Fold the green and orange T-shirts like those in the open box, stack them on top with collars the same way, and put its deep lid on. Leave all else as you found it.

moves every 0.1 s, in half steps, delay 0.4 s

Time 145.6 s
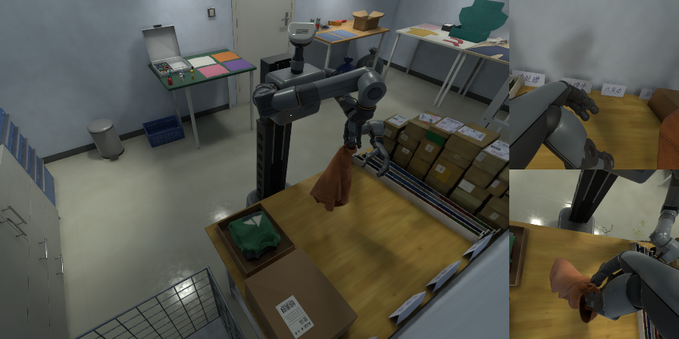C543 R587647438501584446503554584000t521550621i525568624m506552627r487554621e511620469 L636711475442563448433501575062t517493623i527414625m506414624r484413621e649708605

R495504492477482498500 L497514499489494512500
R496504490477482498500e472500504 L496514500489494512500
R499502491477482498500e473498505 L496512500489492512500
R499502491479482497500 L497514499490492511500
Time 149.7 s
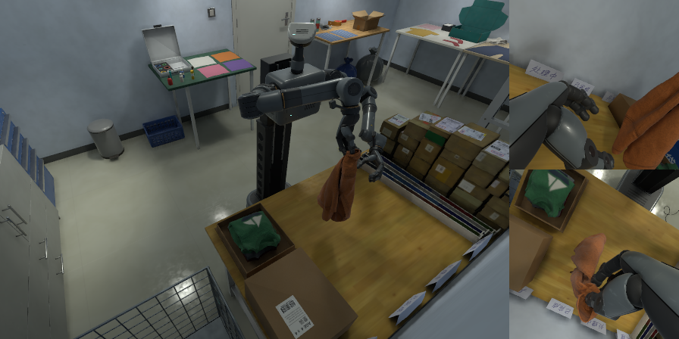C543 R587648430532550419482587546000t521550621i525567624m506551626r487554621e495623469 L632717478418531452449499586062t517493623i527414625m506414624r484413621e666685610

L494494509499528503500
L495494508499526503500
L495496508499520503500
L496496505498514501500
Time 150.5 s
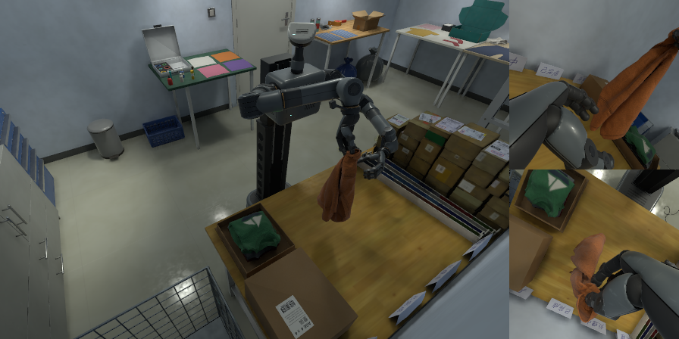C543 R587648431532550420482587546000t521550621i525567624m506551626r487554621e495623469 L629713483405526485484500599062t517493623i527414625m506414624r484413621e661694603

hold
R499498503503506501500
R499496506507512500500
R500496507509518499500
R500494507512524500500
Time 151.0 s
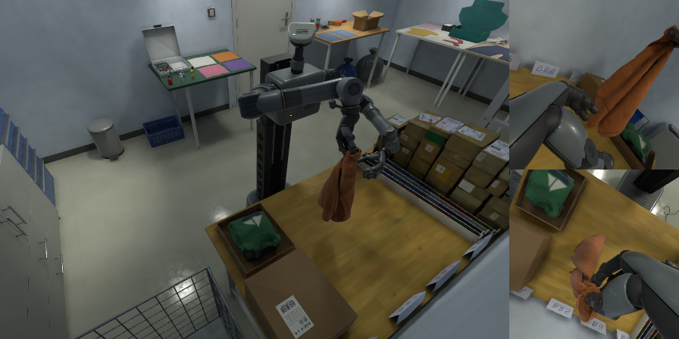C543 R587648431532550420482587546000t521550621i525567624m506551626r487554621e495623469 L629713483404526488487500599062t517493623i527414625m506414624r484413621e661695602

R500494507514528500500
R500494507513528499500
R498494508513526499500
R498494508514526500500
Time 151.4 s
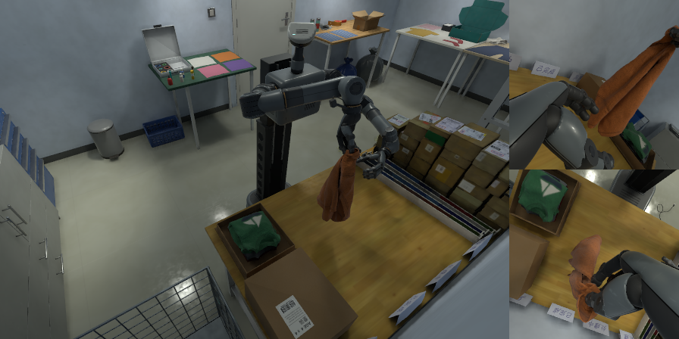C543 R586648431525553419486585552000t521550621i525567624m506551626r487554621e497622469 L629713483404526487487500599062t517493623i527414625m506414624r484413621e661695602

R497494507514528500500
R497496507514528500500
R499496506513526499500
R499496506513526499500e515490502
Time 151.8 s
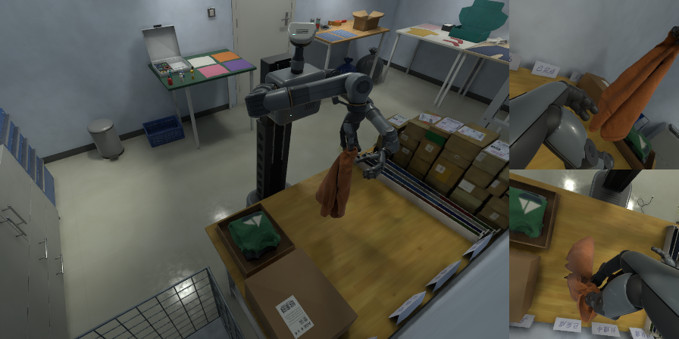C543 R586647433509562422498578562000t521550621i525567624m506551627r487554621e502621469 L629713483404526487487500599062t517493623i527414625m506414624r484413621e661695602

R497494507514526500500
R497494507514528500500
R499496506513528499500
R498496504513526499500
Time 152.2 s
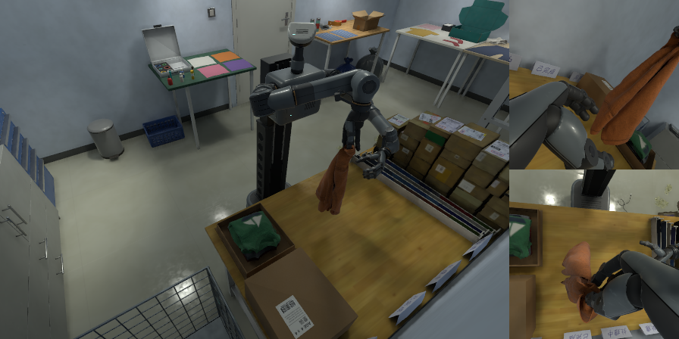C543 R585646435493570429512571569000t521550621i525568624m506551627r487554621e506620469 L629713483404526487487500599062t517493623i527414625m506414624r484413621e661695602

R498496504511526495500
R496496505509528492500
R496496505508528490500
R496498505508526490500
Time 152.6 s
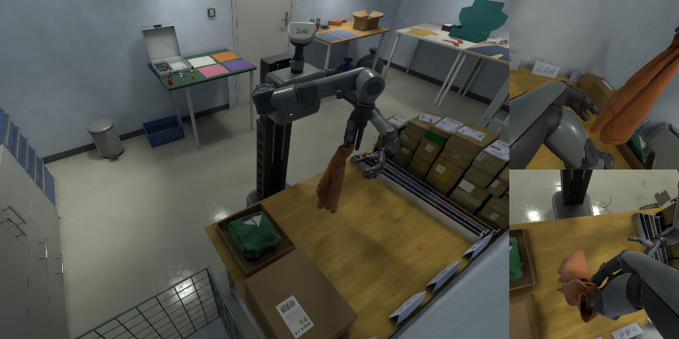C543 R584645437480577439526564572000t521550621i525568624m506552627r487554621e510619469 L629713483404526487487500599062t517493623i527414625m506414624r484413621e661695602

R496498505508526490500
R496496505509526487500
R496496505509526487500e479496504
R494496506510528489500
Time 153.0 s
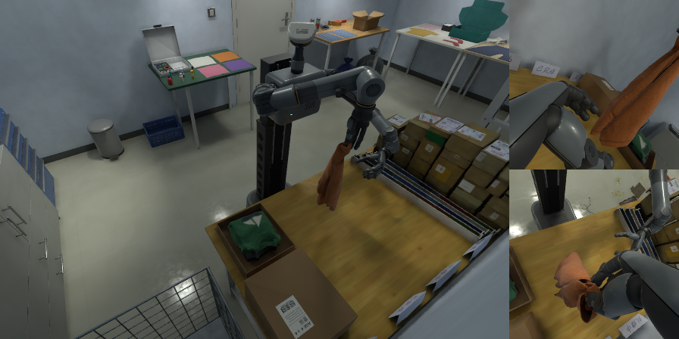C543 R583645438472583451544556570000t521550621i525568624m506552627r487554621e509619469 L629713483404526487487500599062t517493623i527414625m506414624r484413621e661695602

R494496506508528490500
R496498505508528490500
R496498505510526489500
R495496503509526487500
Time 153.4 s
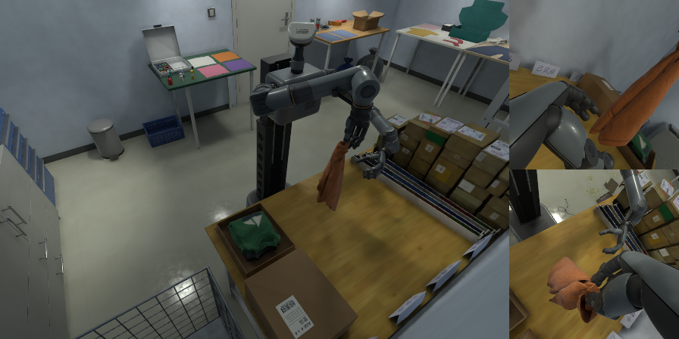C543 R582645439471588462562548562000t521550621i525568624m506552627r487554621e506619469 L629713483404526487487500599062t517493623i527414625m506414624r484413621e661695602

R495496503507526489500
R495498503508528490500
R496498505510528489500
R496498505510526489500
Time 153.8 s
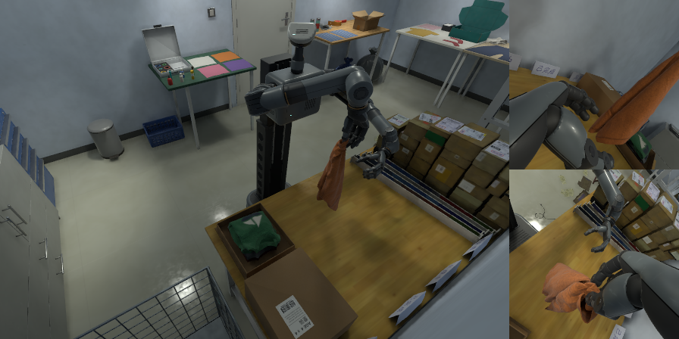C543 R581644441471592474577538550000t521550621i525568624m506552627r487554621e501620470 L629713483404526487487500599062t517493623i527414625m506414624r484413621e661695602

R495498503508524490500
R495500503506520491500
R497498502504516495500
R499498503502510496500e487496506
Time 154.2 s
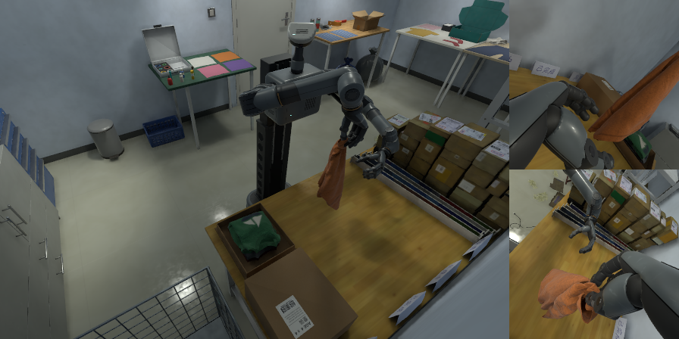C543 R580644442475596486589529535000t521550621i525568624m506552627r487554621e495620470 L629713483404526487487500599062t517493623i527414625m506414624r484413621e661695602

R498500501501506497500
R498500501502502499500
hold
hold
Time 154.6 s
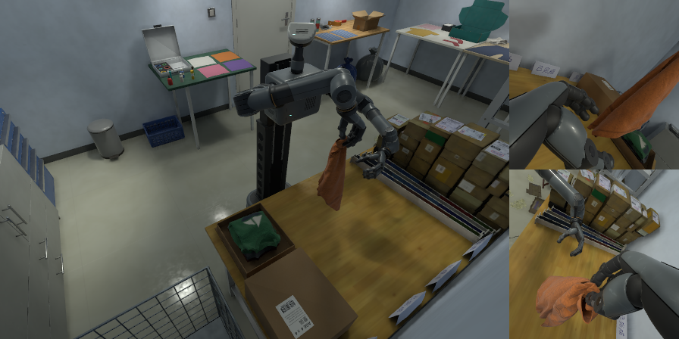C543 R579644443479598495595522522000t521551620i525568624m506552627r487554621e491621471 L629713483404526487487500599062t517493623i527414625m506414624r484413621e661695602

hold
hold
hold
R500498500
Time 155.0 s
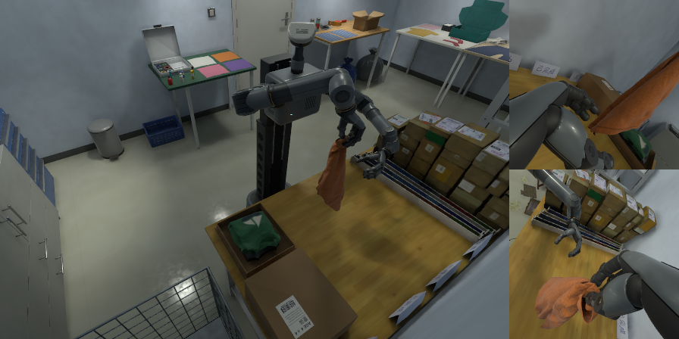C543 R579644443480598496596521520000t521551620i525568624m506552627r487554621e490621472 L629713483404526487487500599062t517493623i527414625m506414624r484413621e661695602

hold
hold
hold
R500500500499506498500
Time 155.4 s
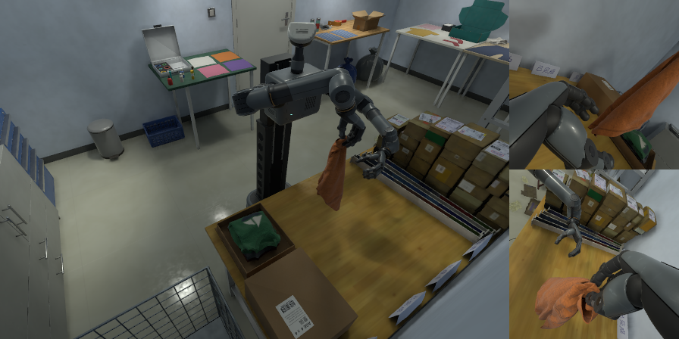C543 R579644443480598496596521520000t521551620i525568624m506552627r487554621e490621472 L629713483404526487487500599062t517493623i527414625m506414624r484413621e661695602

R499500498499514498500
R498500497499522498500
R497498495500526496500
R497498495499528494500
R498500497500530496500
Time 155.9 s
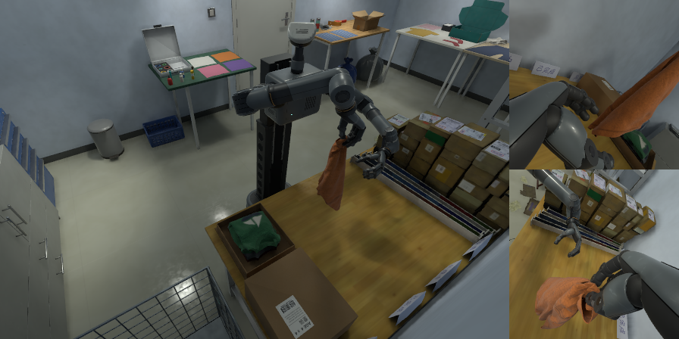C543 R579644443480598496596520518000t521551620i525568624m506552627r487554621e489621472 L629713483404526487487500599062t517493623i527414625m506414624r484413621e661695602

R498500497500530496500
R500500496500530496500
R499500494500530496500
R498498497499528494500e484490512
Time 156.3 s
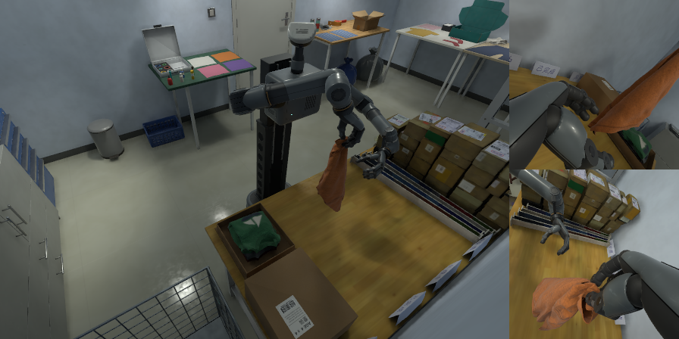C543 R579644442483598499598517500000t521551620i525568624m506552627r487554621e486621473 L629713483404526487487500599062t517493623i527414625m506414624r484413621e661695602

R497498495497528495500
R496498498498530497500
R498500497500530496500
R499500494500530496500
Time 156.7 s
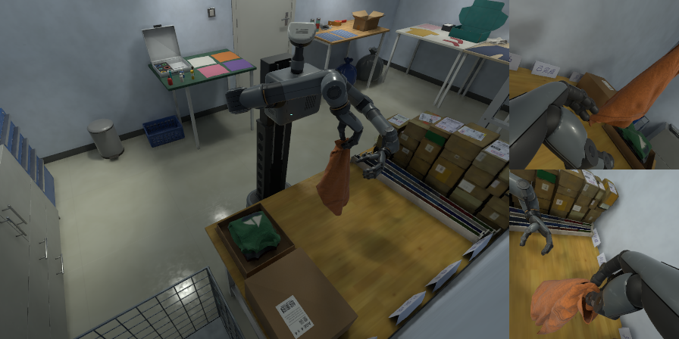C543 R579644441486599503596514477000t521551620i525568624m506551627r487554621e483620474 L629713483404526487487500599062t517493623i527414625m506414624r484413621e661695602

R499500494500530496500
R498500497498528497500
R498498497499528498500
R499498498500530500500
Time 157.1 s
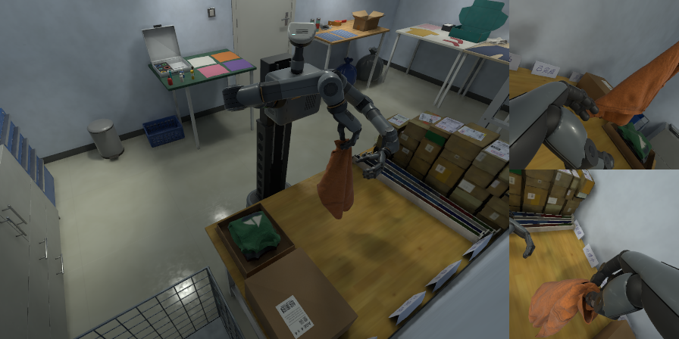C543 R579644440490599504589511456000t521551620i525568624m506551627r487554621e479619477 L629713483404526487487500599062t517493623i527414625m506414624r484413621e661695602

R499500498498530501500
R498500497497530499500
R498500497499530498500
R498500497500530500500
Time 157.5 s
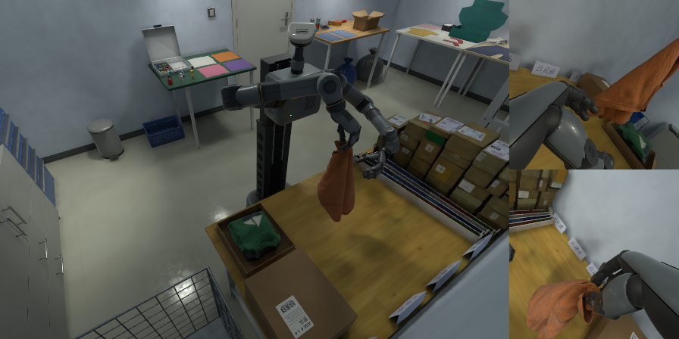C543 R578644439494600505578508437000t521551620i525568624m506551627r487554621e478619477 L629713483404526487487500599062t517493623i527414625m506414624r484413621e661695602

R500500496498530501500
R500500496497530499500
R500500496499528498500e510488501
R498500497500528500500
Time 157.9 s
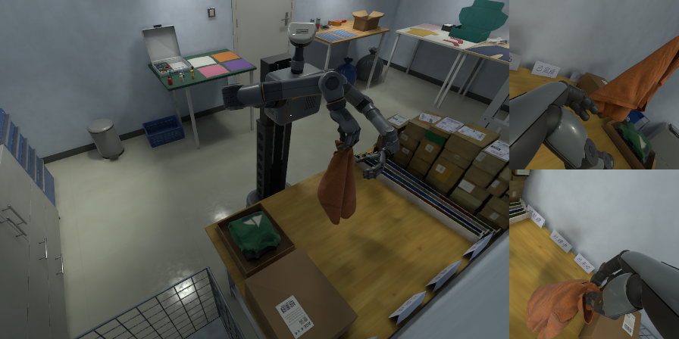C543 R578644438496600506561507421000t521551620i525568624m506551627r487554621e479618477 L629713483404526487487500599062t517493623i527414625m506414624r484413621e661695602

R498498497498530501500
R498500497498530501500
R499500498499526498500
R499498498499522498500
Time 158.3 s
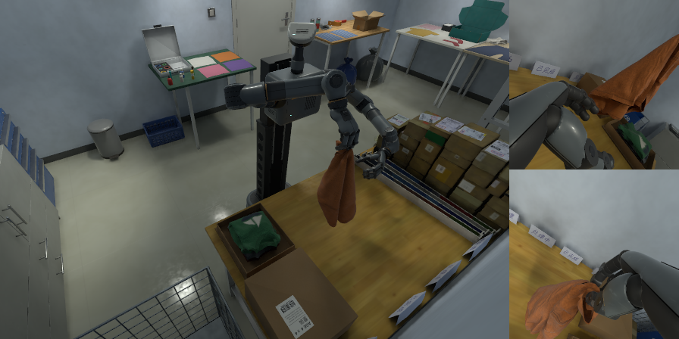C543 R578644437497600506542506409000t521551620i525568624m506551627r487554621e481617477 L629713483404526487487500599062t517493623i527414625m506414624r484413621e661695602

R499498498500518500500
R499500498500512500500
R500500500500506500500
hold
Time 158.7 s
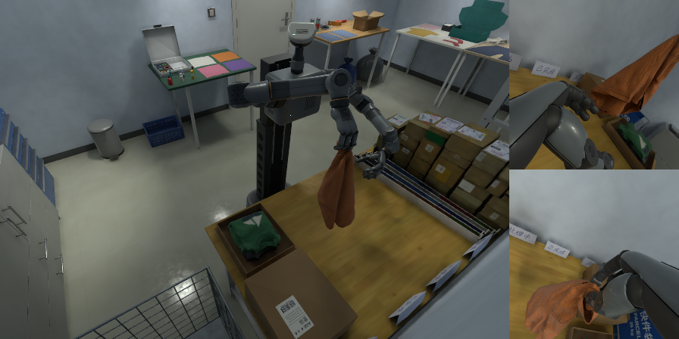C543 R578644436499600505521505402000t521551620i525568624m506551627r487554621e484616476 L629713483404526487487500599062t517493623i527414625m506414624r484413621e661695602

hold
hold
hold
hold
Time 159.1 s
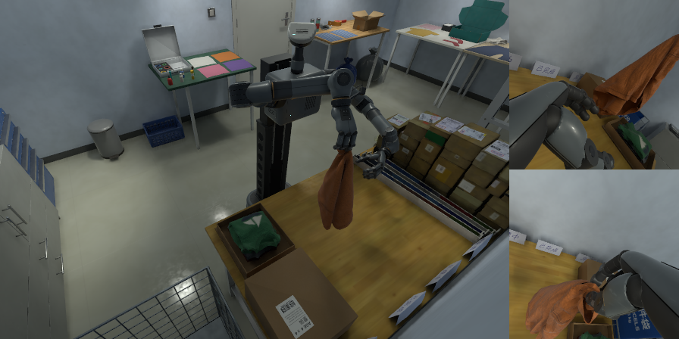C543 R578644436500600505512505401000t521551620i525568624m506551627r487554621e486615475 L629713483404526487487500599062t517493623i527414625m506414624r484413621e661695602

hold
hold
hold
hold
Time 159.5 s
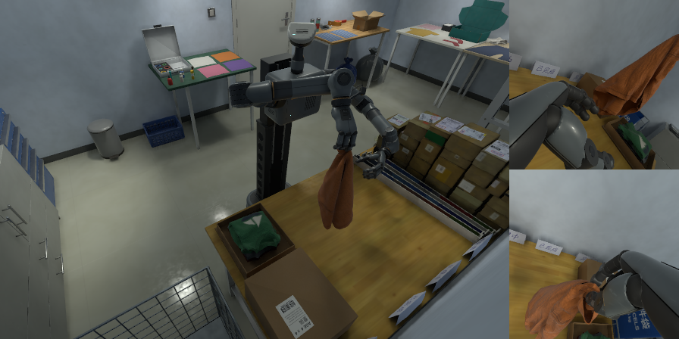C543 R578644436500600505512505401000t521551620i525568624m506551627r487554621e486615475 L629713483404526487487500599062t517493623i527414625m506414624r484413621e661695602

hold
hold
hold
hold
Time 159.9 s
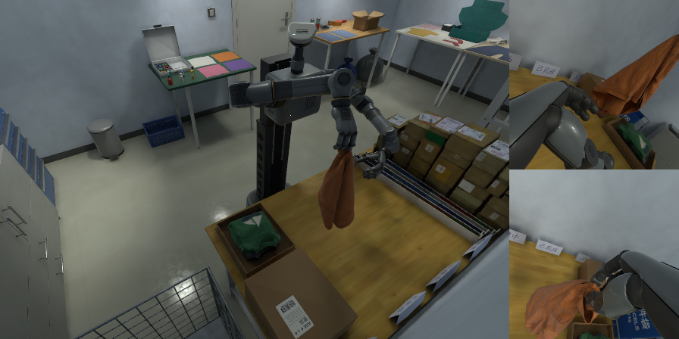C543 R578644436500600505512505401000t521551620i525568624m506551627r487554621e486615475 L629713483404526487487500599062t517493623i527414625m506414624r484413621e661695602

hold
hold
hold
hold
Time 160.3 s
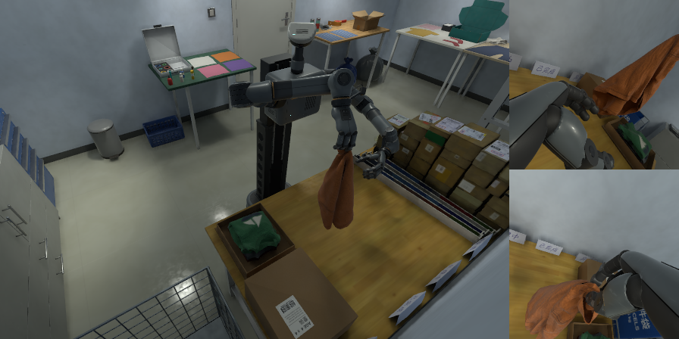C543 R578644436500600505512505401000t521551620i525568624m506551627r487554621e486615475 L629713483404526487487500599062t517493623i527414625m506414624r484413621e661695602

hold
hold
hold
hold
hold
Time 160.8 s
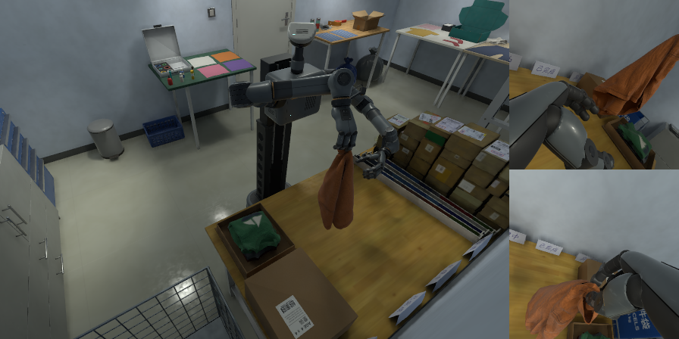C543 R578644436500600505512505401000t521551620i525568624m506551627r487554621e486615475 L629713483404526487487500599062t517493623i527414625m506414624r484413621e661695602

hold
hold
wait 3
Le512484500
Le524466497
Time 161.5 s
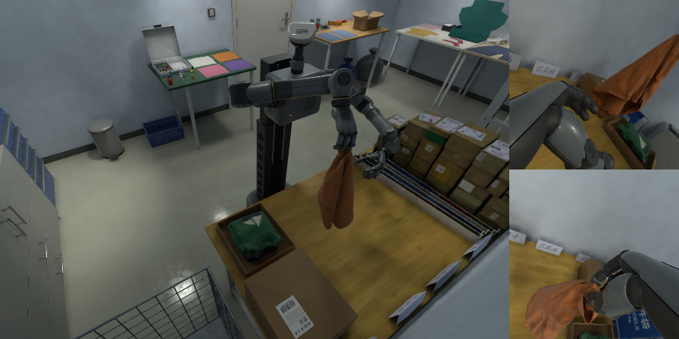C543 R578644436500600505512505401000t521551620i525568624m506551627r487554621e486615475 L629713483404526487487500599062t517493623i527414625m506414624r484413621e661695602

Le527456495
Lt500497500i500502500m500502500r500502500e525458494
L491496501500494500500t500492500i499507500m500508500r501508500
L481490500499488503500t500488500i499511500m500512500r501512500
R498498501 L467484500499484503500t500488500i499512500m500512500r501512500
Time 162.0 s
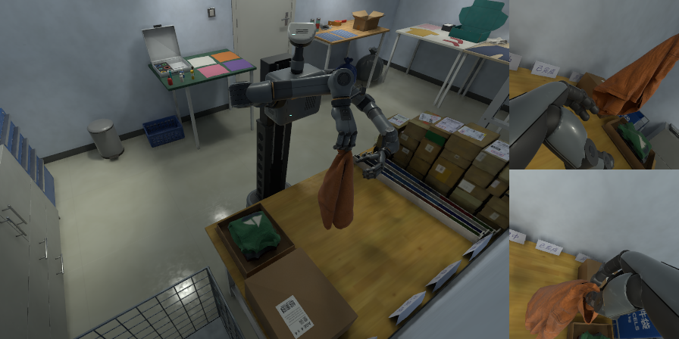C543 R578644436500600505512505401000t521551620i525568624m506551627r487554621e486615475 L629713483404526487487500599062t517493623i527414625m506414624r484413621e663691602

L457480496499478503500t500490500i499511500m500511500r501511500
L454480494498474504500t500493500i499506500m500505500r501506500
L454480491498474504500t500498500i500504500m500504500r500503500
L456480490499476506500t500502500m500501500
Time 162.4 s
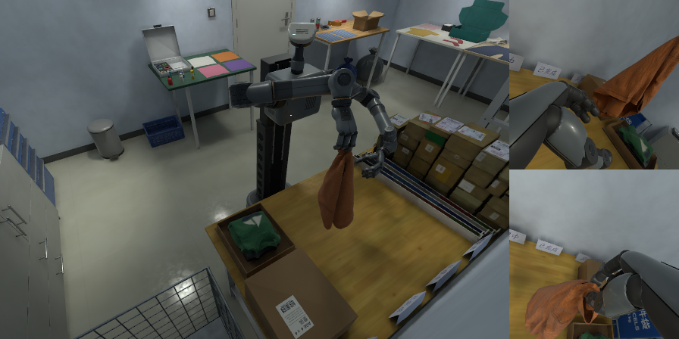C543 R578644436500600505512505401000t521551620i525568624m506551627r487554621e486615475 L627712483405525483483500598048t517486624i526421625m506421625r485421621e667685603

L458480489497476507500t500497499i500504499m500502499
L461482487496474505500t499500500i500501500m500501500
L464488485498472504500t500496500i500502500m500501500
L463492483499474503500t501493499i500503499m500502500
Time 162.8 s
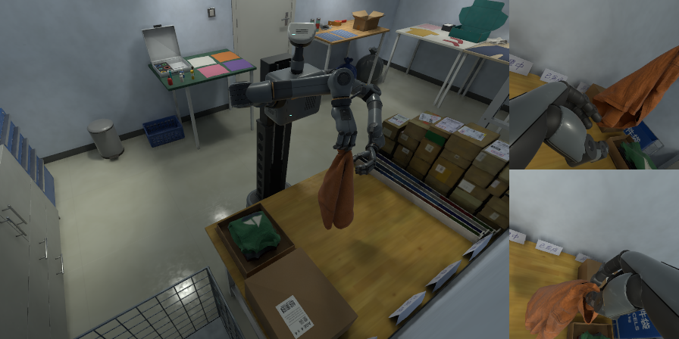C543 R578644436500600505512505401000t521551620i525568624m506551627r487554621e486615475 L617708481409523466466501594028t517476624i526431625m506431625r485431621e669678605

L459492481499474503500t500499500i500499500m500499500
L458492479499474503500
L460494478498474501500
L460494473498474501500
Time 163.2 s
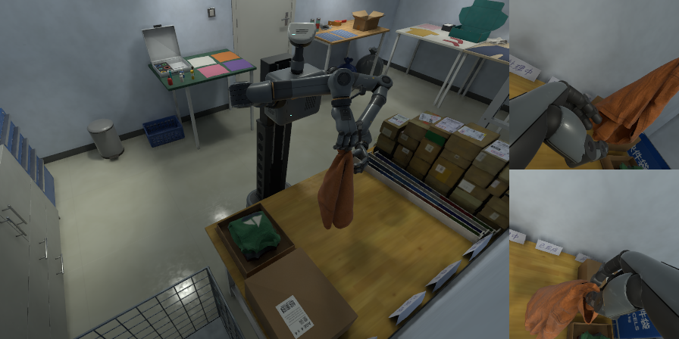C543 R577644436500600505512505401000t521551620i525568624m506551627r487554621e486615475 L609704477416518449448501586026t517475623i525433625m506433624r485431621e675661593

L460494471498476501500
L464494468498476501500
L463494467498474501500e464550442
L466496469498476501500
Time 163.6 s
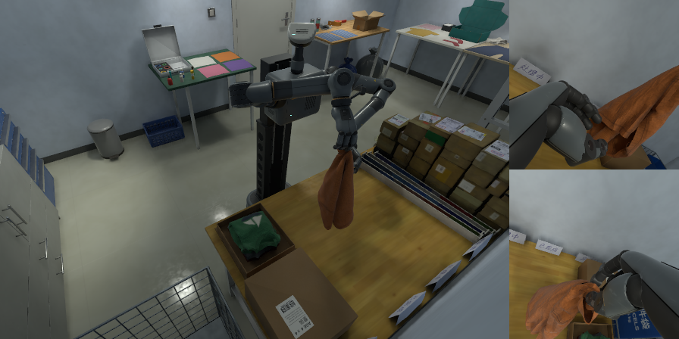C543 R578644436500600505512505401000t521551620i525568624m506551627r487554621e486615475 L600702472427516433432501574025t517474623i525433625m506432624r485431621e673662581

L470498471498478501500
L479500478498484501500
L485500483501488502500
L492498491
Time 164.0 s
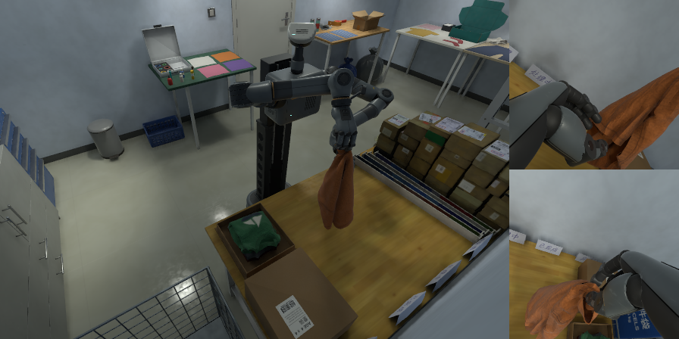C543 R578644436500600505512505401000t521551620i525568624m506551627r487554621e486615475 L593701464441515420420500559025t517474623i525433625m506432624r485431621e667670568

L496498498500498500500
hold
L501500502
Lt500499500i500502500m500501500r500502500
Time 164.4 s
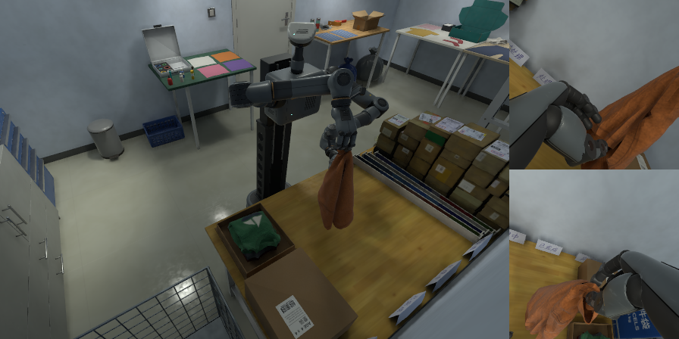C543 R577644436500600505512505401000t521551620i525568624m506551626r487554621e486615475 L588701459452514413413500548025t517474623i525433625m506432624r485431621e661677559

L497500495t500496500i500505500m500505500r501506500
L494500490
L493500485t500496500i500504500m500505500r500504500
L493500485t500499500m500501500
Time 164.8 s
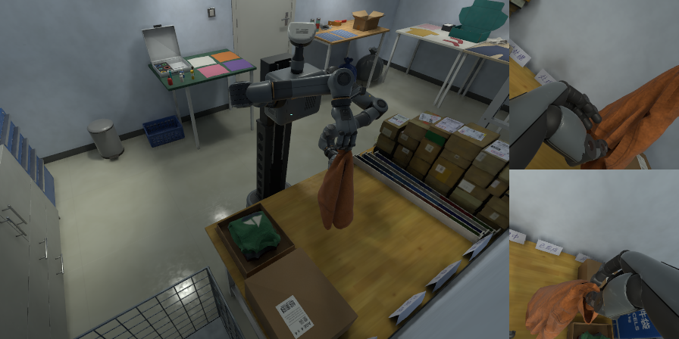C543 R578644436500600505512505401000t521551620i525568624m506551626r487554621e486615475 L588701458453514413412500548025t517474623i525433625m506432624r485431621e660678559

L490500485t501493498i500505498m500502499
L490500485t500501500i500501500m500500501
L492500486t500497500i500502500m500501500
L492500486t500493498i500503499m500502499
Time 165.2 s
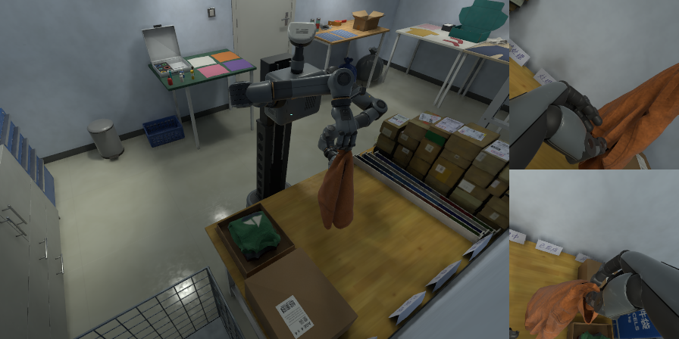C543 R578644436500600505512505401000t521551620i525568624m506551627r487554621e486615475 L587701456453514413412500548016t517470623i525437625m506437624r486437621e659678557

L492500486t500500501i500498501m500501500
L492502486i500497501e492498486
L492502486e492498486
L492502486t500502500e491500489
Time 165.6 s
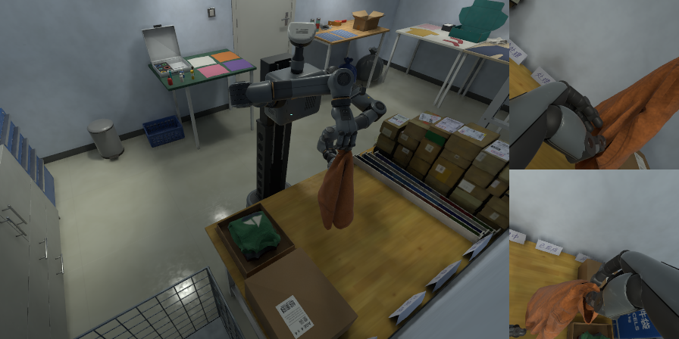C543 R578644436500600505512505401000t521551620i525568624m506551626r487554621e486615475 L585701453453514413412500548012t517468623i525440624m506438625r486437621e657679555

L493504485
L493504488
L496502493
hold
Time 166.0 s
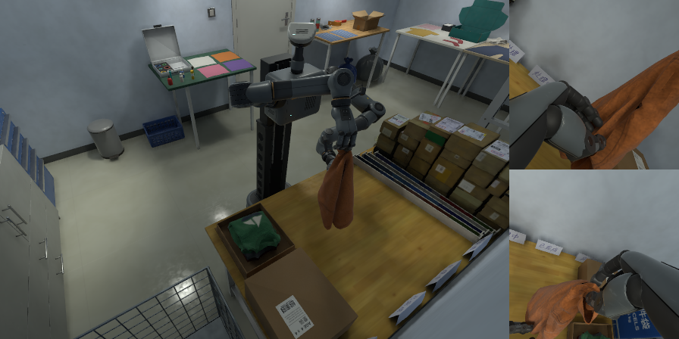C543 R577644436500600505512505401000t521551620i525568624m506551626r487554621e486615475 L583702450453514413412500548012t517467624i525439625m506438625r486437621e654679552

hold
hold
L500500500
hold
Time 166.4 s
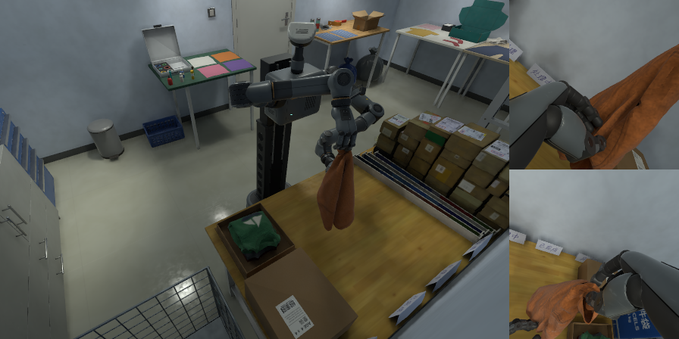C543 R578644436500600505512505401000t521551620i525568624m506551626r487554621e486615475 L582702447453514413412500548013t517468623i525439625m506438625r486437621e652680550

hold
hold
hold
hold
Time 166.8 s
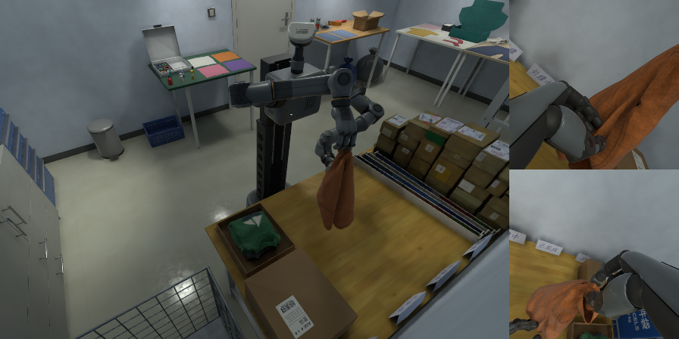C543 R578644436500600505512505401000t521551620i525568624m506551627r487554621e486615475 L582702447453514413412500548013t517468623i525439625m506438625r486437621e652680550

hold
hold
hold
hold
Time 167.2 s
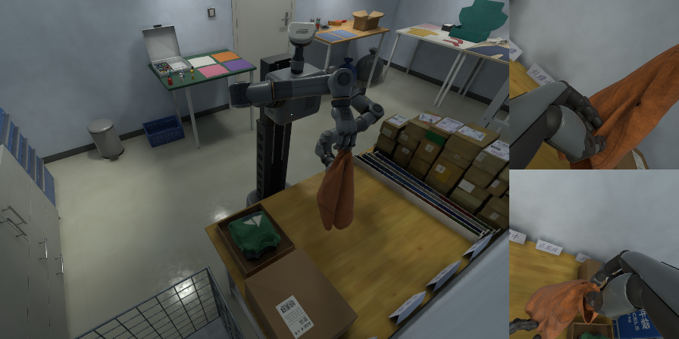C543 R578644436500600505512505401000t521551620i525568624m506551626r487554621e486615475 L582702447453514413412500548013t517468623i525439625m506438625r486437621e652680550

Li500499500m500499500
L503500493t500505500i500495500m500495500r500496500
L504500488
L503500486
L500500486
L499500487
L496498486
L493498485
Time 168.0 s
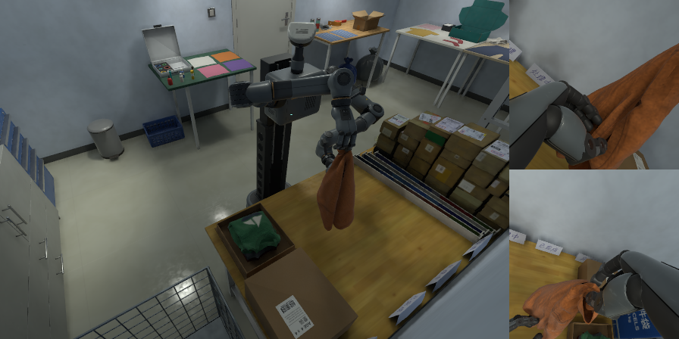C543 R578644436500600505512505401000t521551620i525568624m506551626r487554621e486615475 L582703445453514413412500548022t517472623i525434625m506434625r486434621e652680549

L493500485
L492500486
L490500488
hold
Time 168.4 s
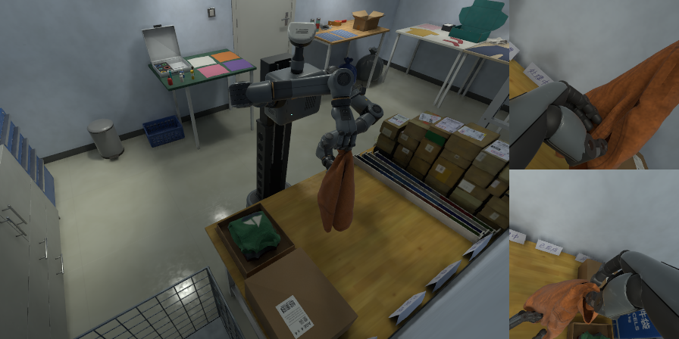C543 R578644436500600505512505401000t521551620i525568624m506551626r487554621e486615475 L582702442453514413412500548023t517473623i525434625m506434625r486434621e651680548

hold
hold
hold
L500500500
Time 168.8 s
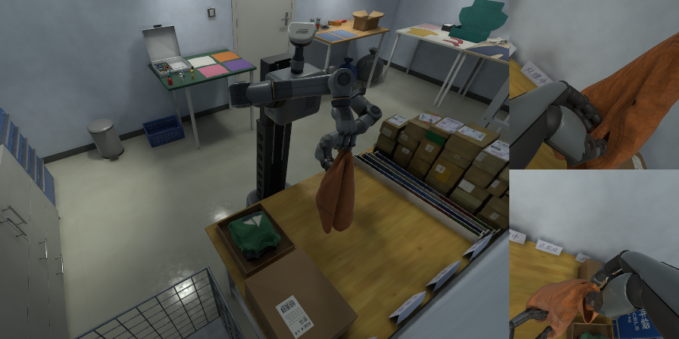C543 R578644436500600505512505401000t521551620i525568624m506551626r487554621e486615475 L580702439453514413412500548023t517473623i525434625m506434625r486434621e648680546

hold
hold
hold
hold
hold
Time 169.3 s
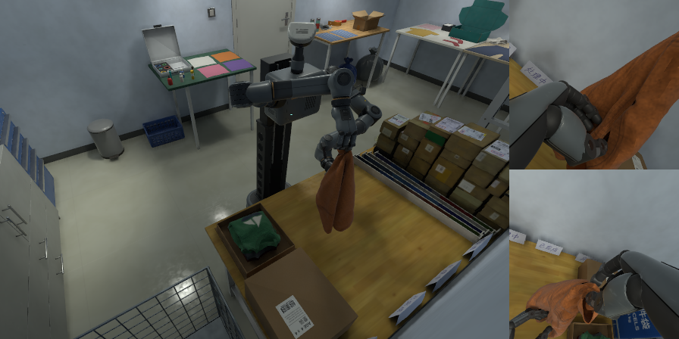C543 R578644436500600505512505401000t521551620i525568624m506551626r487554621e486615475 L580703439453514413412500548023t517473623i525434625m506434625r486434621e648680546

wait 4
L499500498t500496500i500505500m500504500r500505500
L498500497i499506500m500506500r501506500
L498500497t500496501i499506500r501506500
L497500495t500496500i499507499m500506499r501506499
L497500495t500495500i499507500m500506500r501506499
L497500495t500494500m500505500r500506500
L497500495t500495500i499506500m500505500r500505500
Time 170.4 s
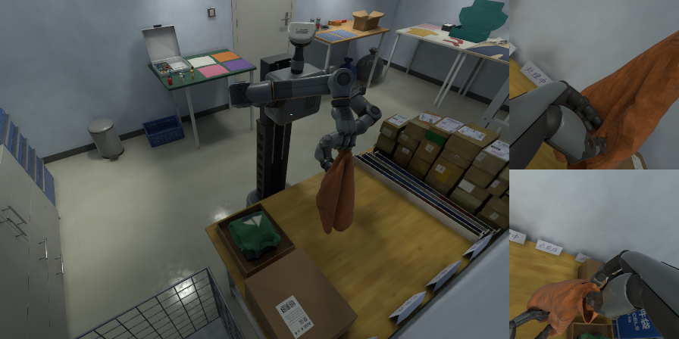C543 R578644436500600505512505401000t521551620i525568624m506551627r487554621e486615475 L580703438453514413412500548015t517470623i525438625m506438625r486438621e648680545

L498500497t500495500i499507499m500505500r500505500
L499500498t500494500m500505500r500505500
L499500498t500493500m500505500r500505500
Li500503499m500504500
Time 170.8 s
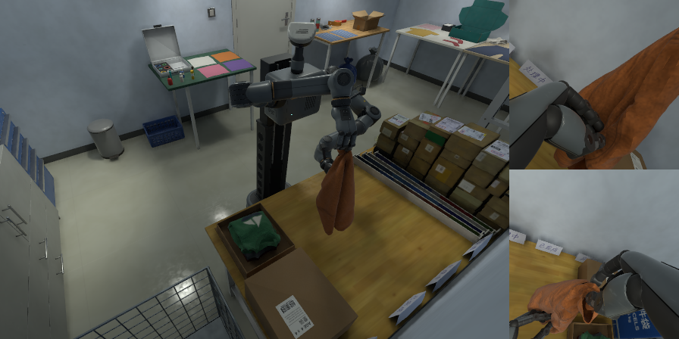C543 R578644436500600505512505401000t521551620i525568624m506551626r487554621e486615475 L579703437453514413412500548003t517464624i524446625m506445625r487446621e647680545

Lt502485495i499510496m500504498
Lt503474489i499516493m500507496
Lt505466484i498521491m500509495
hold
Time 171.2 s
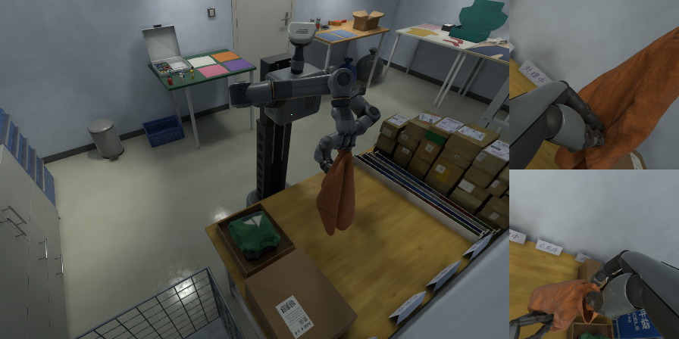C543 R578644436500600505512505401000t521551620i525568624m506551627r487554621e486615475 L579703436453514413412500548000t516462625i524448625m506451625r487452621e646680544

hold
hold
hold
hold
